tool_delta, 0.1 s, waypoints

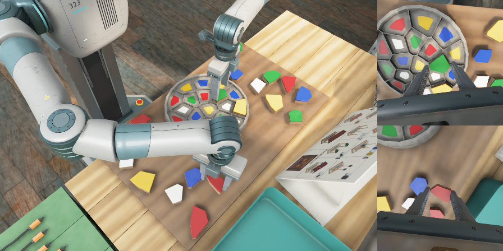R 77 799 317, 0 100 0, 88 0 -47, 58. L 109 792 654, 0 100 0, 53 0 85, 62. Base. Camera 879, 0 84 54, 100 0 0

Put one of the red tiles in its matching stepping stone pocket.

R539478479500500468490 L482526494500500535500 B500500500
